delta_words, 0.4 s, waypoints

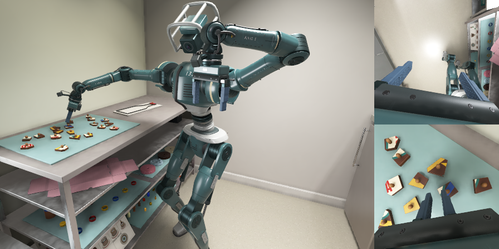R -708 407 1226, -37 92 -16, -40 0 92, 22. L 74 156 675, 0 100 0, -65 0 76, 110. Base. Camera 1335, 1 32 95, 100 -3 0

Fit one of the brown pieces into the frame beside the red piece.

R away 1 tipaway 0 L away 1 tipaway 0 B556528500
